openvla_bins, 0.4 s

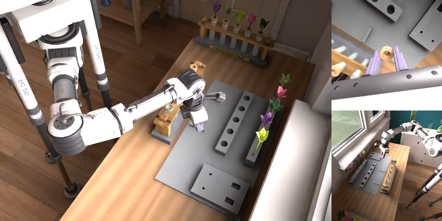R 107 45 1139, 16 55 82, 31 76 -57, 29. Base. Camera 1880, 1 -60 -80

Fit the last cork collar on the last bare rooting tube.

101 104 138 127 161 173 59 128 128 128
